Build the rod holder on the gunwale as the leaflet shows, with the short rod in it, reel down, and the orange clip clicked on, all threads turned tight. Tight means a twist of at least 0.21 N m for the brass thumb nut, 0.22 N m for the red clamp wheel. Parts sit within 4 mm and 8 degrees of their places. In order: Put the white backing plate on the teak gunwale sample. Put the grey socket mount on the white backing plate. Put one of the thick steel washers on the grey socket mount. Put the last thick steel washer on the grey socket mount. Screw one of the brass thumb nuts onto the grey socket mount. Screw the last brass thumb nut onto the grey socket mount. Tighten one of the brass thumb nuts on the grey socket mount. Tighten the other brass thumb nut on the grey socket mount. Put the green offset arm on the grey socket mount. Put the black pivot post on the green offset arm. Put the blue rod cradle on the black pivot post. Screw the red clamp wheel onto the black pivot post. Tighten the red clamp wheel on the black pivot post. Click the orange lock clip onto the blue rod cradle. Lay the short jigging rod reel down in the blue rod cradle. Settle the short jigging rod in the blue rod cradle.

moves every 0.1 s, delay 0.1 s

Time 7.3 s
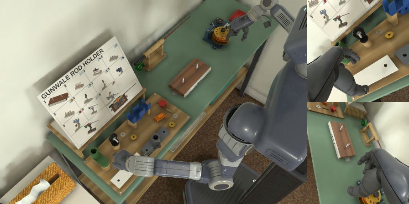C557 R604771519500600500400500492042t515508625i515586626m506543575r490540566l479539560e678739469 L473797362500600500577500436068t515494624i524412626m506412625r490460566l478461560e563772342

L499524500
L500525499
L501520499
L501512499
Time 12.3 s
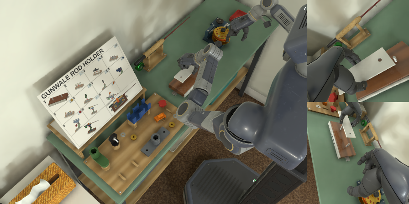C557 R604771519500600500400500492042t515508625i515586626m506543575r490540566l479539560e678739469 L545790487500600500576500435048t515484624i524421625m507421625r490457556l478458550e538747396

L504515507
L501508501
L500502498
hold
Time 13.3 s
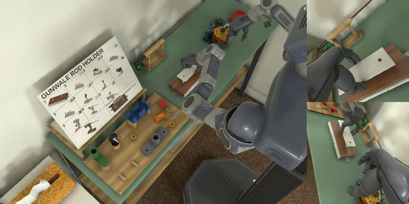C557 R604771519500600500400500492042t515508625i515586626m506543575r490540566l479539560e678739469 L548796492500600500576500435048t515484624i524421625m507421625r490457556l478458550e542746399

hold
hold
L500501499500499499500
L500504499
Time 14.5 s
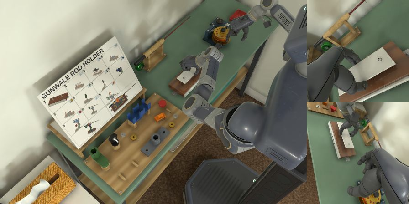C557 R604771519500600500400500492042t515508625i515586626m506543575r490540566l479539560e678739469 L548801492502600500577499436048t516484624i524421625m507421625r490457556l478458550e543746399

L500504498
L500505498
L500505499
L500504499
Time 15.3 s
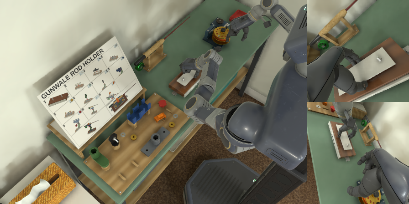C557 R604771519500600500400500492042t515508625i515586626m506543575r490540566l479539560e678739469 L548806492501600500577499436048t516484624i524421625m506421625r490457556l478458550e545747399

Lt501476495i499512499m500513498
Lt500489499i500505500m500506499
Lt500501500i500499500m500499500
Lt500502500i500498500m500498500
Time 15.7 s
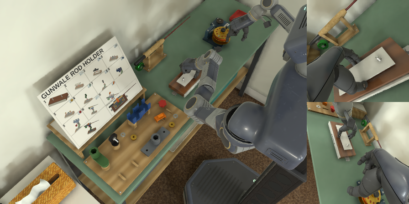C557 R604771519500600500400500492042t515508625i515586626m506543575r490540566l479539560e678739469 L548806492501600500577499436049t516484624i524420626m506421626r490457556l478458550e545747399

L500500499t500502500i500497500m500497500
Lt500503500i500496500m500496500
Lt500508500i500494500m500492500r500501502l500501501
Lt500506500i500496500m500492500r500502506l501502505
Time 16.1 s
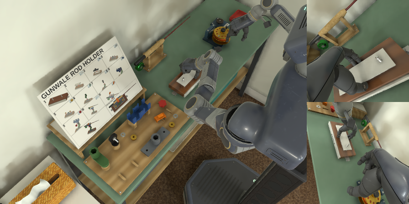C557 R604771519500600500400500492042t515508625i515586626m506543575r490540566l479539560e678739469 L548806492501600500577499436056t516488625i524416626m506418625r490457556l478458551e545747399

Lt499504500m500493500r500501504l500502504
Lt499500500i499500500m500495500r500503504l501502506
L500499498r500502504
L500493498l501500504
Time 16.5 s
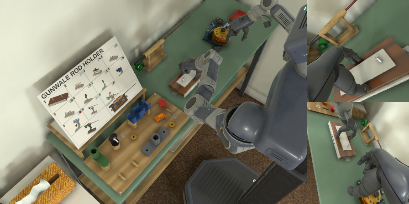C557 R604771519500600500400500492042t515508625i515586626m506543575r490540566l479539560e678739469 L548806492501600500577499436066t515493625i524413626m506410625r490460561l479461556e545747399

L500483498m500501500l500500502e494495503
L499476495m500504500r500500502
L496474490l500500501
L490478478m500503500r500499501
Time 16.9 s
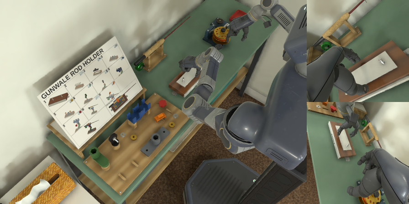C557 R604771519500600500400500492042t515508625i515586626m506543575r490540566l479539560e678739469 L548798491501600500577499436065t515493625i523413626m506411625r490461565l479461559e541747398

L483484464r500499501
L479490455
L478494453
L478496453499500501500e490519459
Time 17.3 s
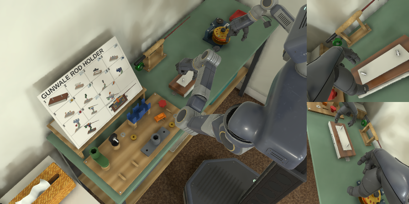C557 R604771519500600500400500492042t515508625i515586626m506543575r490540566l479539560e678739469 L542792478502600501577499436064t515493625i523413626m506413625r490460566l479461560e535753386

L478497453e494518457
L478497453e501518455
L478498452e509518455
L479498452e517517456
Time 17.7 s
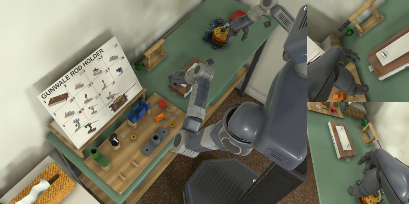C557 R604771519500600500400500492042t515508625i515586626m506543575r490540566l479539560e678739469 L530790455501600500577499436064t515493625i523413626m506413625r490460566l479461560e534764361

L479498453e526516458
L478497453e536514462
L478497453e547512469
L478497454500500501500
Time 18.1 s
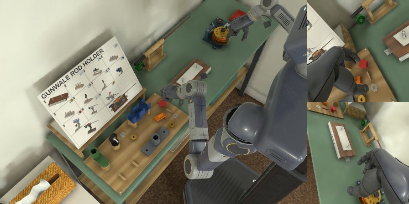C557 R604771519500600500400500492042t515508625i515586626m506543575r490540566l479539560e678739469 L521789434501600500577499436064t515493625i523413626m506413625r490460566l479461560e551771344

L478497454
L478498453
L477500453
L478502455
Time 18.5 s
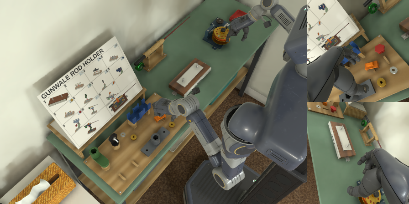C557 R604771519500600500400500492042t515508625i515586626m506543575r490540566l479539560e678739469 L511788414500600501577500436064t515493625i523413626m506413625r490460566l479461560e578771345

L480505457
L485508467
L491511480
L496509490
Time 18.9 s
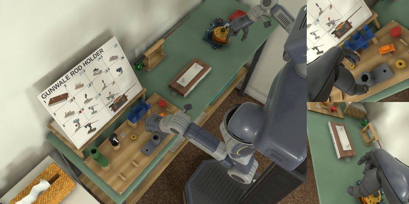C557 R604771519500600500400500492042t515508625i515586626m506543575r490540566l479539560e678739469 L504790399500600501577500436064t515493625i523413626m506413625r490460566l479461560e585769348

hold
hold
hold
L500508499t500499500m500501500
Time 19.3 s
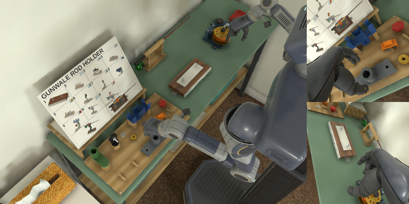C557 R604771519500600500400500492042t515508625i515586626m506543575r490540566l479539560e678739469 L503793397500600500577500436064t515493625i523413626m506413625r490460566l479461560e586769349

L500517499t500494500i500503500m500504500r500500499l500500499
L500524500t500497500i500501500m500502500r499500500
L500527500t500501500m500499500l501500500
L500526499m500498500r500500501l500500501
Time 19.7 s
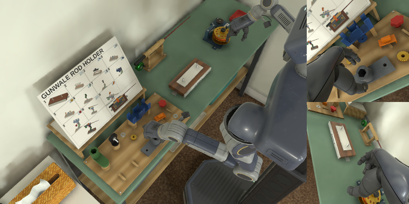C557 R604771519500600500400500492042t515508625i515586626m506543575r490540566l479539560e678739469 L502802397500600500577500436060t515490625i523415626m506415625r490460566l479461559e590768349

L500523499e508497505
L500518499
L500512499
L500506498
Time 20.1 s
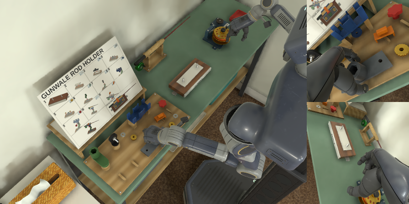C557 R604771519500600500400500492042t515508625i515586626m506543575r490540566l479539560e678739469 L502811397500600500577500436063t515492625i523415626m506414625r490460566l478461560e592767351

hold
hold
Lt500493500i500508500m500508500
Lt500489500i500511500m500512500
Lt500489500i500511500m500512500
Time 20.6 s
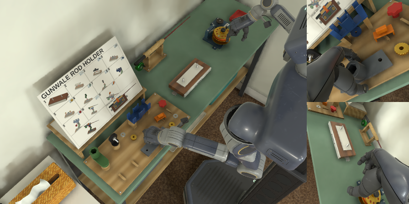C557 R604771519500600500400500492042t515508625i515586626m506543575r490540566l479539560e678739469 L502811397500600500577500436061t515492625i523416626m506415625r490460566l478461560e592767351

Lt500489500i500512500m500511500
Lt500494500i500506500m500498500
Lt500496499i500503499m500502499r500500499l501500499
Lt501483497i499507498m500507497r500500497l501500497
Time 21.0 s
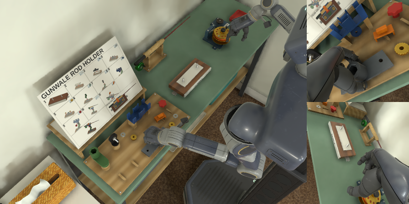C557 R604771519500600500400500492042t515508625i515586626m506543575r490540566l479539560e678739469 L502811397500600500577500436045t515486625i524426626m506426626r490460566l478461560e592767351

Lt502471493i499513497m500514496
Lt503468492i498515497m499514496r500500497l501500497
Lt503467491i498518496m499516495r500500497l501500497
L501496500r500500497
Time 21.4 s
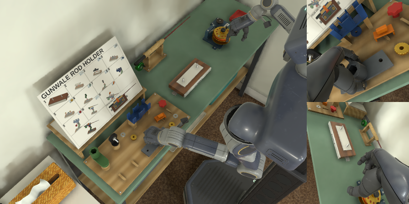C557 R604771519500600500400500492042t515508625i515586626m506543575r490540566l479539560e678739469 L502811397500600500577500436042t515483624i524426625m506426625r490460563l479461557e592767351

L501486501r500500497l500500498
L504477509r500500497l500500498
L512473522
L518476534r500499497l500499498
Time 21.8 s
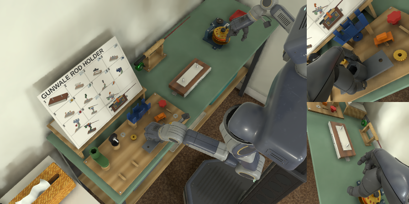C557 R604771519500600500400500492042t515508625i515586626m506543575r490540566l479539560e678739469 L505803402500600500577500436042t515483624i523427625m506427625r490460559l479461553e590768349

L521483542
L521489544e472508491
L520493540e460509490
L519495537r499499499l500499499
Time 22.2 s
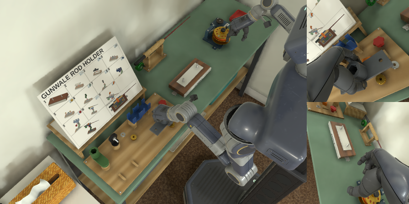C557 R604771519500600500400500492042t515508625i515586626m506543575r490540566l479539560e678739469 L513797419500600500577500436042t515483624i523426625m506427625r490459557l479460552e583770346

L519497535e418502487
L517497533500500500500e421494502
L518495536r500498499l500499499e433488521
L521494542e446485536
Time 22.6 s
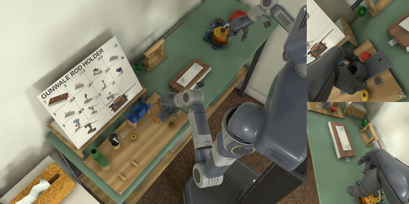C557 R604771519500600500400500491042t515508625i515586626m506543575r490540566l479539560e678739469 L522796437499600499577500436042t515483624i523426625m506427625r490458556l478459551e544769346

L523494546e460482546
L525494548e473480551
L525493547e484480552
L524493546e493479551
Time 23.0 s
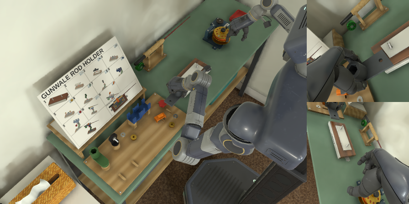C557 R604771519500600500400500492042t515508625i515586626m506543575r490540566l479539560e678739469 L531794456499600499577500436042t515483624i523426625m506427625r490457556l478458550e532763362

L524494546e501478550
L524495546e508477548
L524497546e513476545
L523500543e518476542
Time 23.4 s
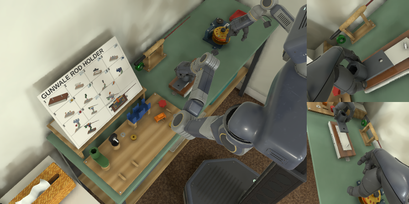C557 R604771519500600500400500492042t515508625i515586626m506543575r490540566l479539560e678739469 L541792478500600499577500436042t515483624i523426625m506427625r490457556l478458550e532753385

L519504536
L512508524
L506509512
L501505503
